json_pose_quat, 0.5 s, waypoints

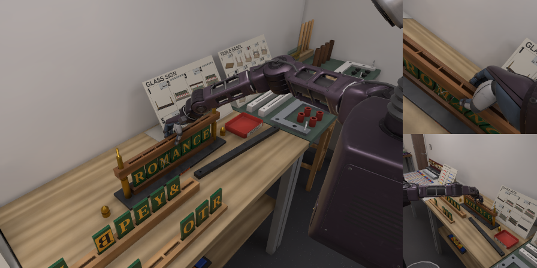R 663 -171 132, 0 20 -98, 100 0 0, 24, tips 13 20 104, 17 57 105, 4 56 105, -10 55 102, -23 55 92. Base. Camera 85 403 729, 50 -65 -58, -80 -61 -1
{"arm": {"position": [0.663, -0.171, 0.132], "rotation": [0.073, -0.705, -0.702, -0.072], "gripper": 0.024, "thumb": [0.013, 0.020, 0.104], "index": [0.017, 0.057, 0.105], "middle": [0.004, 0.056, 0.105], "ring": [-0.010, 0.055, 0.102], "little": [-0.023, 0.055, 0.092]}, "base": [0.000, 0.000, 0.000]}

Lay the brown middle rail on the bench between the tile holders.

{"arm": {"position": [0.663, -0.170, 0.216], "rotation": [0.070, -0.706, -0.700, -0.083], "gripper": 0.009, "thumb": [0.019, 0.057, 0.087], "index": [0.017, 0.036, 0.097], "middle": [0.004, 0.046, 0.101], "ring": [-0.010, 0.049, 0.100], "little": [-0.023, 0.054, 0.092]}}
